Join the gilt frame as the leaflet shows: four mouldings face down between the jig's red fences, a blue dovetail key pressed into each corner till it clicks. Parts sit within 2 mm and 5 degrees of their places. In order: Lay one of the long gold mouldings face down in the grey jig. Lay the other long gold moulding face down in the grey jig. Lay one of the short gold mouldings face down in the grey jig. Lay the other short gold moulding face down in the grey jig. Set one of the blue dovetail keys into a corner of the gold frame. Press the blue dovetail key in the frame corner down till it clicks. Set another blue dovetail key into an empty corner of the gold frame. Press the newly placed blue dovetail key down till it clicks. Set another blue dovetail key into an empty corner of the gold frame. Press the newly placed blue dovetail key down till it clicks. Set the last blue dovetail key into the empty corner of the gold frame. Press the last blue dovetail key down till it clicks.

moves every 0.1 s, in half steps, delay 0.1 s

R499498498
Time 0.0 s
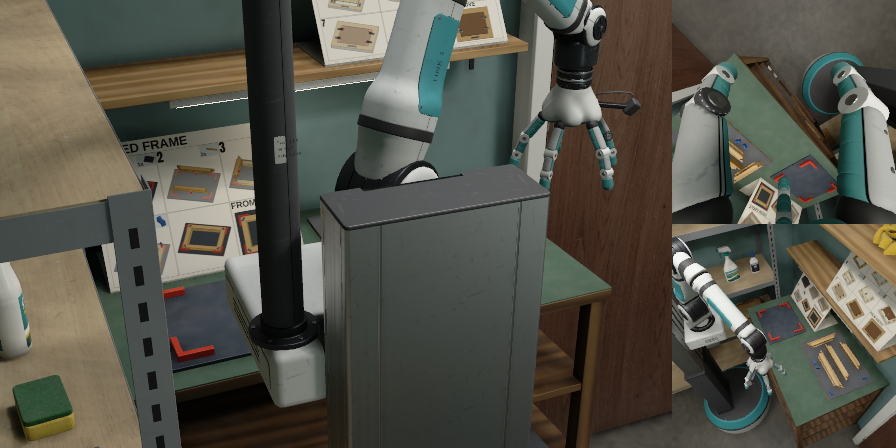C526 R595660636500600500405500470158t500410647i585472647m553573647r447573647l415472647e534549572

Ri502499499l498499499
Ri510497495l490497495
Ri519494489l481494489
Ri518494489l482494489
Ri516495489l484495489
Ri512496491l488496491
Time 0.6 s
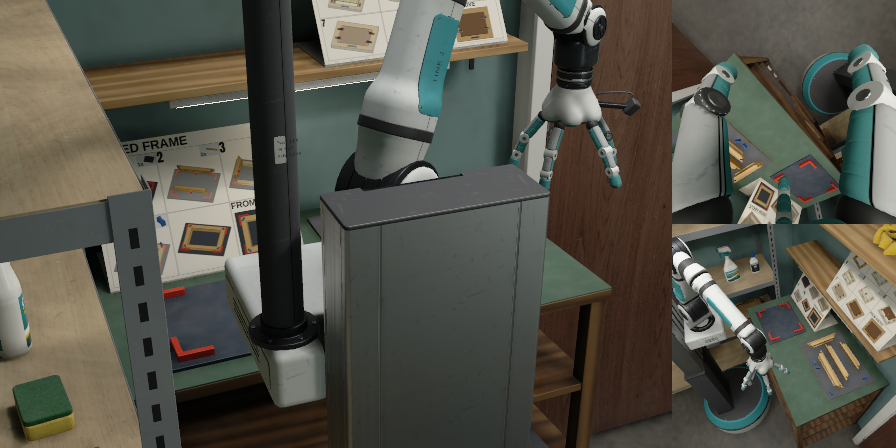C526 R595660636500600500405500470158t500410647i603466637m553573647r447573647l397466637e533549572

Ri507498494l493498494
Ri504499496l496499496
hold
R500502500
R500510500e500510500
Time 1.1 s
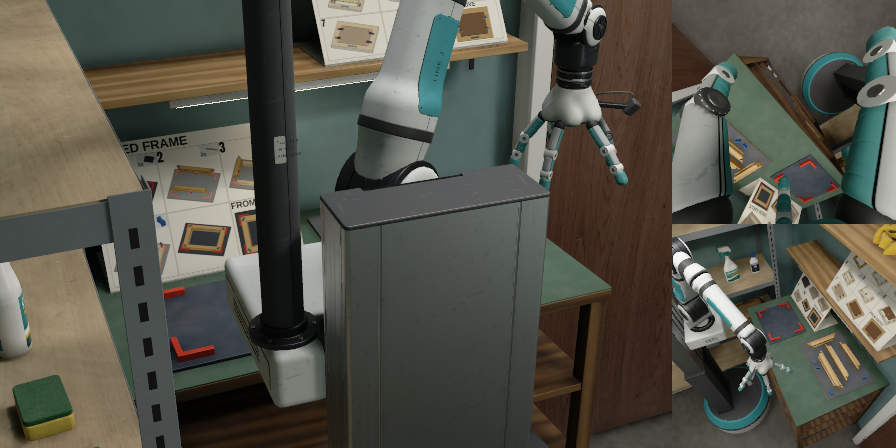C526 R595660636500600500405500470158t500410647i612464629m553573647r447573647l388464629e533549572

R498520499e500522500
R499528498e499532498
R499536498e500538500
R499546498e501542502
R498550499e503544503
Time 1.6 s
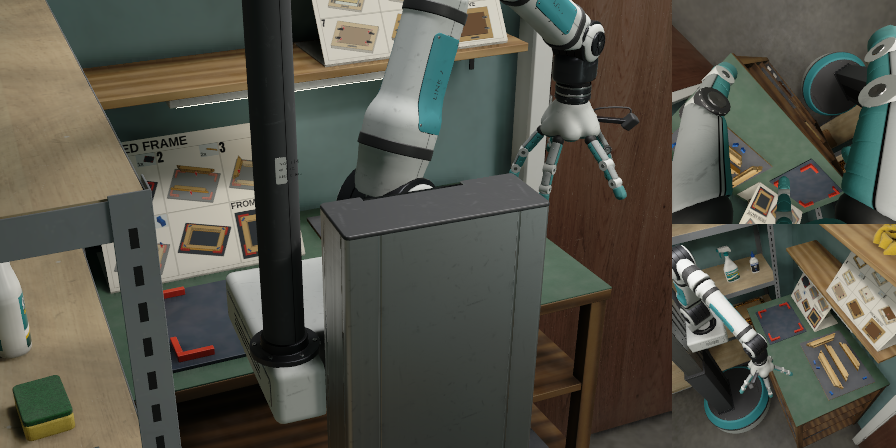C526 R595668636500600500405500470158t500410647i613464629m553573647r447573647l387464629e534555572

R500548500e501544502
R500542500e500542500
R499540498e500540500
R499536498e499540498
R499538498e498542499
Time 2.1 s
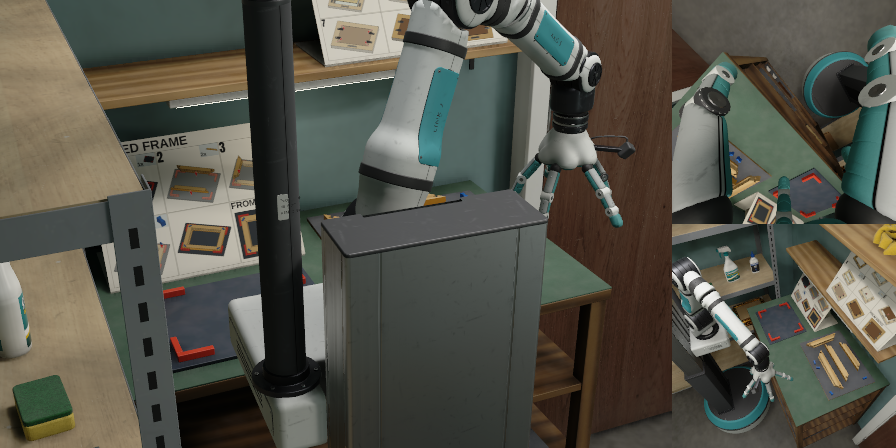C526 R595681636500600500405500470158t500410647i613464629m553573647r447573647l387464629e534567572

R500540500e500542500
R500540500e500542500
R500540500e500542500
R499542498e500542500
R499538498e498540499
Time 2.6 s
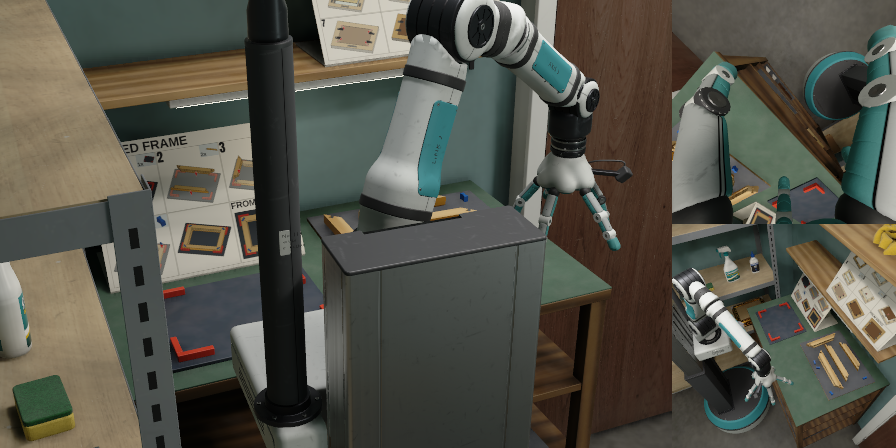C526 R595692636500600500405500470158t500410647i613464629m553573647r447573647l387464629e534578572

R499538498e498540499
R498540499e500540500
R498540499e500540500
R500538500e500540500
R501538498e500540500
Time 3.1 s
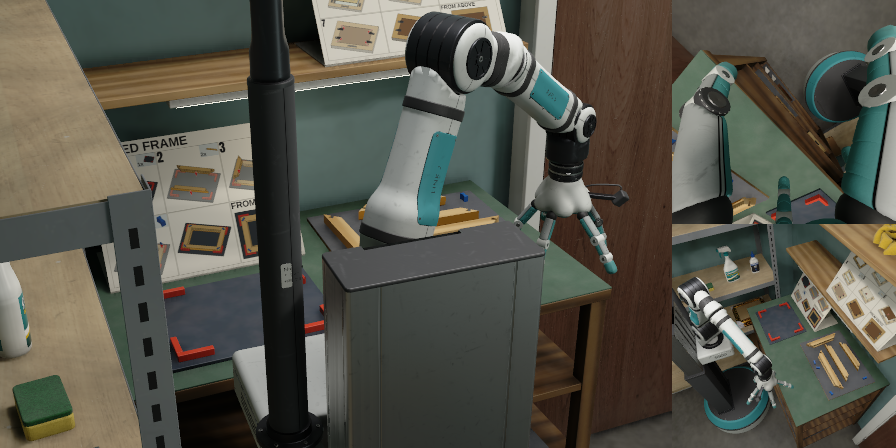C526 R595703636500600500405500470158t500410647i613464629m553573647r447573647l387464629e534589572

R501538498e500540500
R499538498e498540499
R498538499e498540499
R498534499e499540498
R500526500e495538495
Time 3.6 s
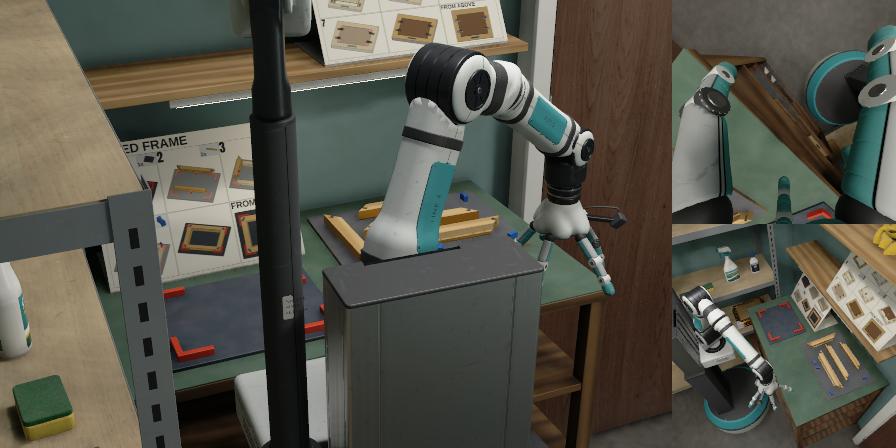C526 R595714636500600500405500470158t500410647i613464629m553573647r447573647l387464629e534600572

R501516498e497526497
R499508498e498512499
hold
hold
hold
hold
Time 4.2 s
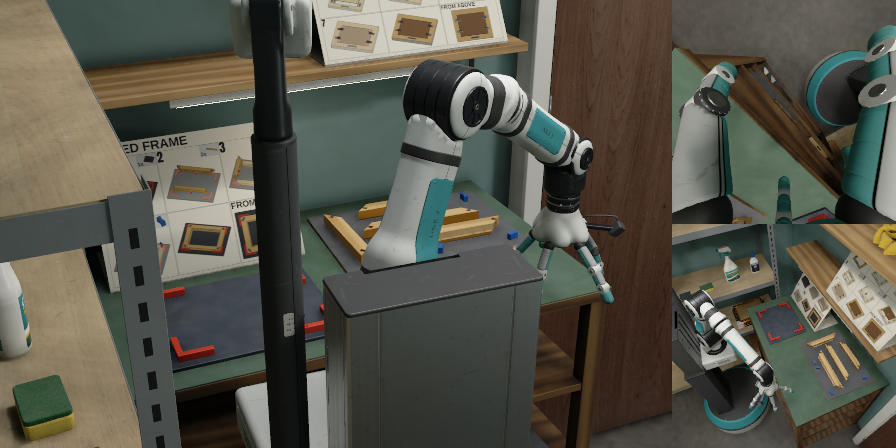C526 R595717636500600500405500470158t500410647i613464629m553573647r447573647l387464629e533606572

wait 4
B500497500
B501487501
B503474502
B505461504
B506451505
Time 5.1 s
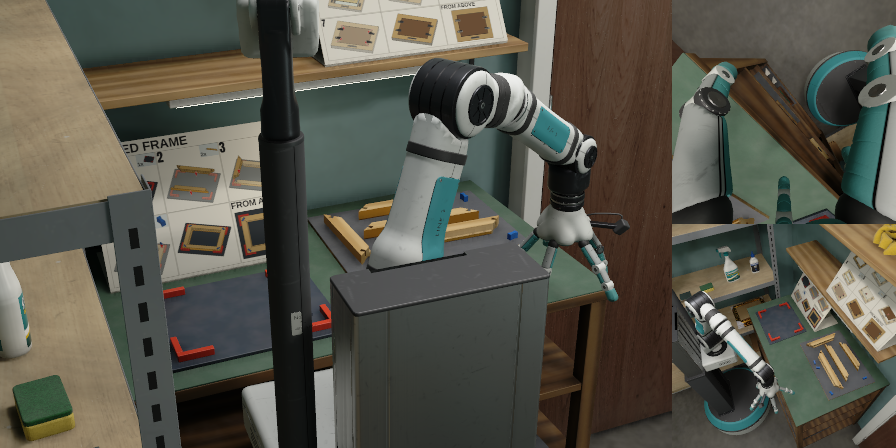C526 R599716638500600500405500469158t500410647i613464629m553573647r447573647l387464629e538606574

B507443505
B507439505
B507439505
B507442505
B506449505
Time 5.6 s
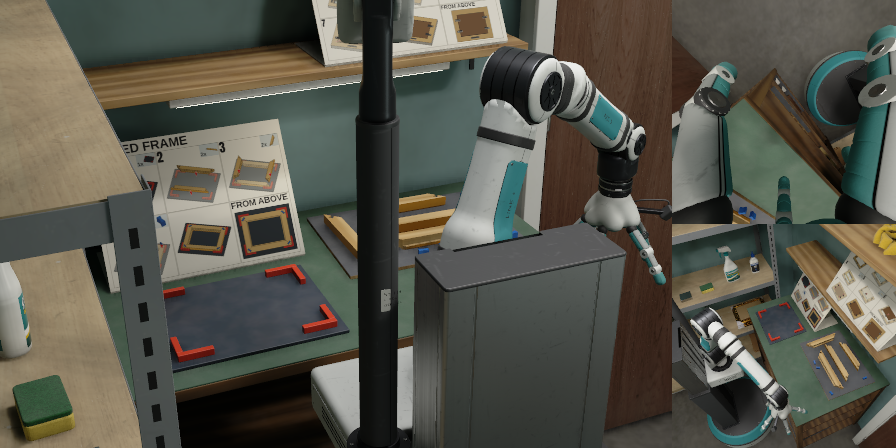C526 R625717653500600500405500468158t500410647i613464629m553573647r447573647l387464629e565606587

B505458504
B503469503
R497496497 B502482502
hold
hold
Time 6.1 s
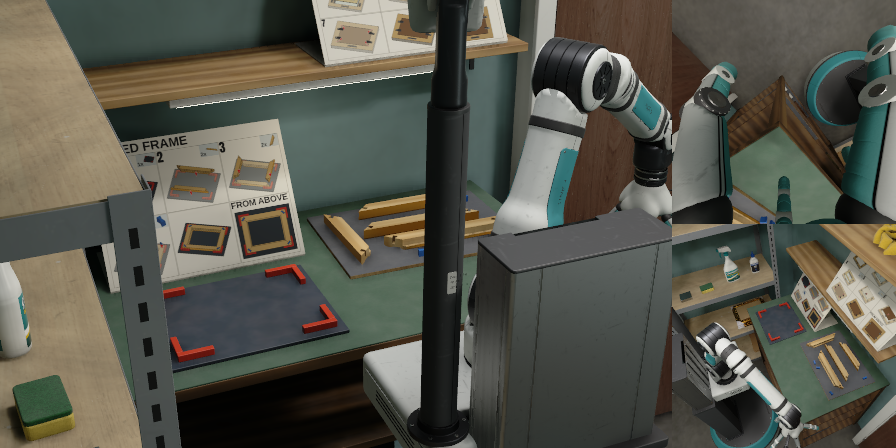C526 R643717663499600500406499466158t500410647i613464629m553573647r447573647l387464629e583606596

hold
hold
hold
hold
hold
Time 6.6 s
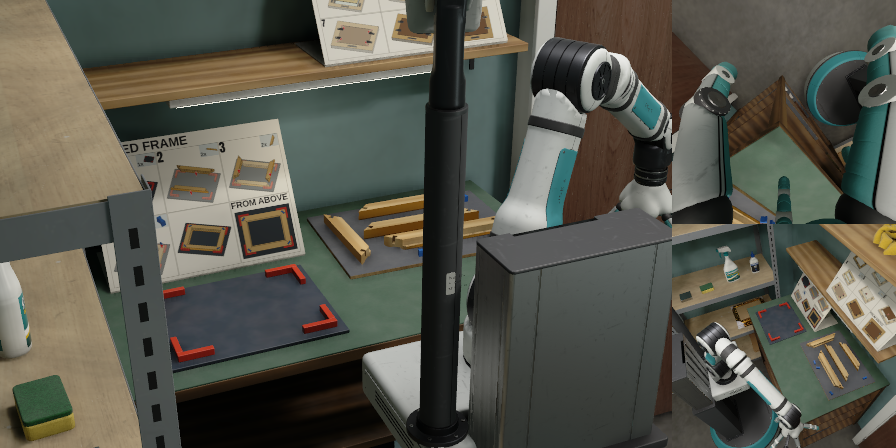C526 R642717663500600500406500466158t500410647i613464629m553573647r447573647l387464629e583606596

R491500504500504500500t500501500m499499500r501499500
R480500511500510500500t500505500m497496500r503496500
R467500522500516500500t500508500m495494500r505494500
R457502530500522500500t500510500m494492500r506492500
R442504540500530500500t500510500m494492500r506492500
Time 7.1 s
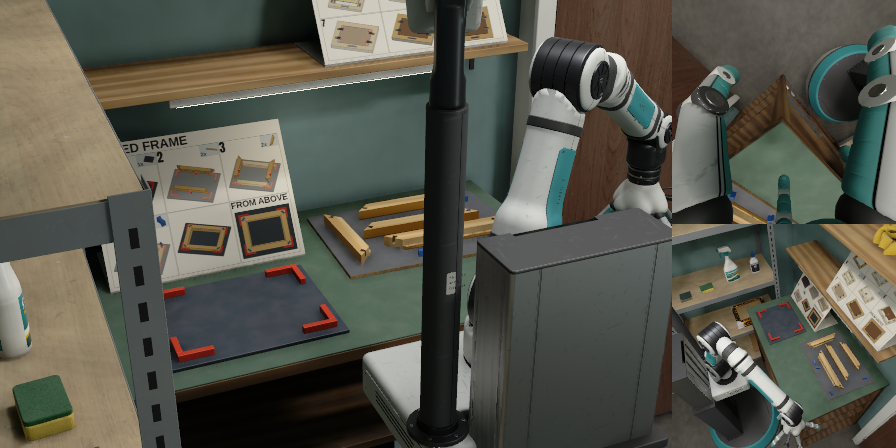C526 R639717665500600500404500473154t500415647i613464629m550569647r450569647l387464629e582606597

R429506547500538500500t500508500m494491500r506491500
R419506555500542500500t500506500m494491500r506491500
R412508557502544501500t500505500m494491500r506491500
R412508559502546501500t500506500m494491500r506491500
R411506561502546501500t500507500m494491500r506491500
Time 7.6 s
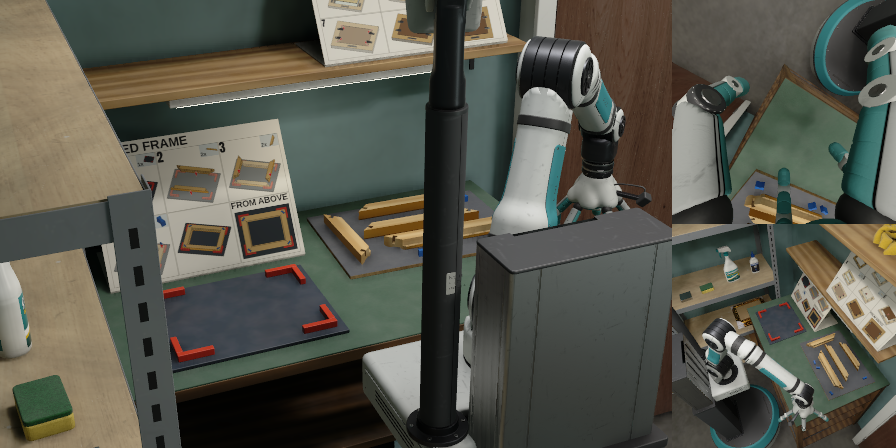C526 R619719679500600499400500508124t500428647i613464629m540556647r460556647l387464629e577606601

R411506561502546501500t500508500m493491500r507491500
R412508559501546502500t500508500m493491500r507491500
R412506559501548502500t500508500m493491500r507491500
R412506559499548502500t500508500m493491500r507491500
R412506559500546500500t500508500m493490500r507490500
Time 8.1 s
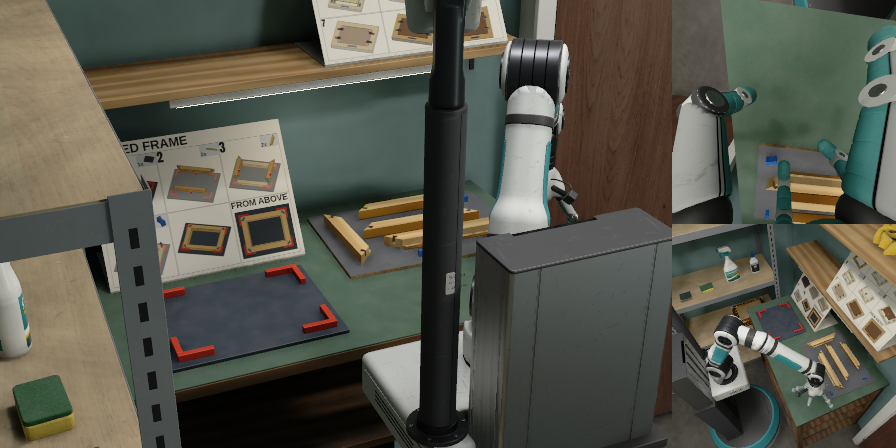C526 R595721696500600500413500550095t500439647i613464629m531543647r469543647l387464629e572609610

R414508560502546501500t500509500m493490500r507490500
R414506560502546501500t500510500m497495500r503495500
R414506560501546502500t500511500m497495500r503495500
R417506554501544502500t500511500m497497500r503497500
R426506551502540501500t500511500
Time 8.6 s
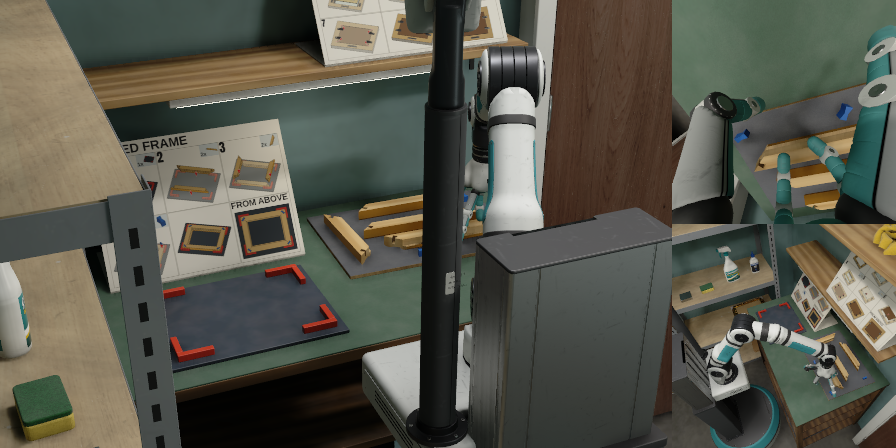C526 R571723712500600499442501582068t500453647i613464629m523532647r477532647l387464629e565615622

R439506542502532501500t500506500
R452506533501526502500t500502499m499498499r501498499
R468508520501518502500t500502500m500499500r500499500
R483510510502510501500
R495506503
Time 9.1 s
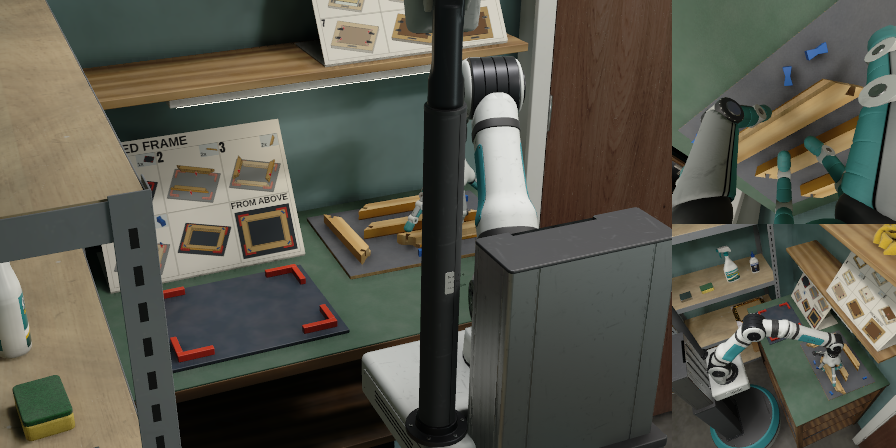C526 R556726723500600500468500595056t500463647i613464629m521528647r479528647l387464629e559621630

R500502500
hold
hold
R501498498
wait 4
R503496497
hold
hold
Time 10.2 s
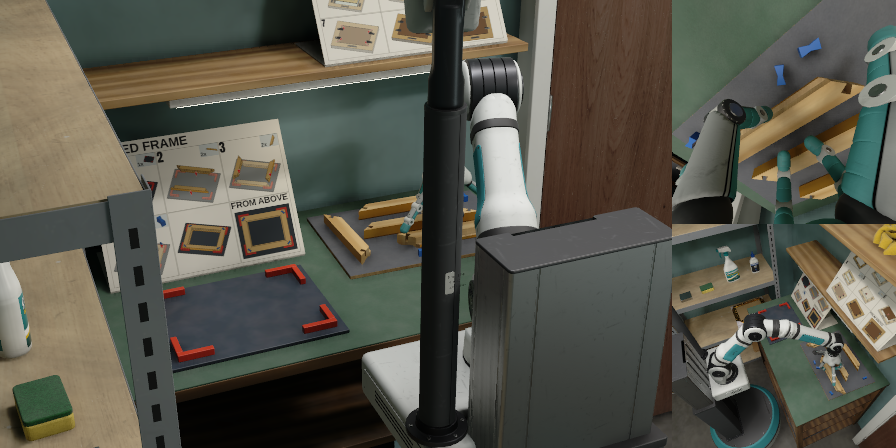C526 R555727724500600500469500595055t500465647i613464629m521528647r479528647l387464629e559622630

hold
R504492499
R512484501
R526488505
R537498508
R531508506
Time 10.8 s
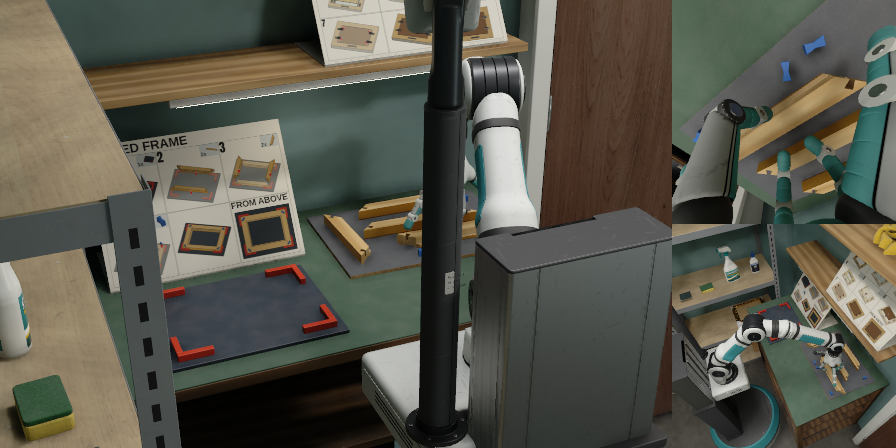C526 R558725724500600500469500595055t500465647i613464629m521528647r479528647l387464629e560622630

R520510503
R508506500
hold
hold
hold
hold
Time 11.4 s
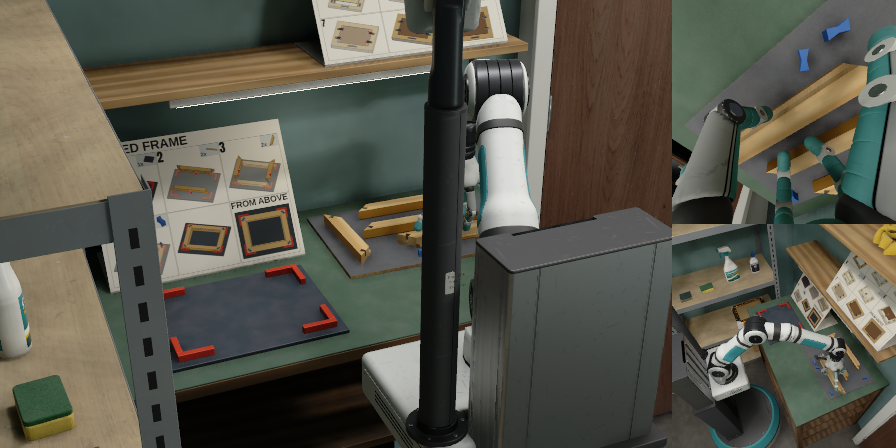C526 R562727725500600500469500595055t500465647i613464629m521528647r479528647l387464629e562623632

hold
R500508500498500499500t500504500m497496500r503496500
R499518502t500508500m495494500r505494500
R500524500t500511500m494491500r506491500
R500520500t500511499m493491499r507491499
R501512498t500504499m496495499r504495499
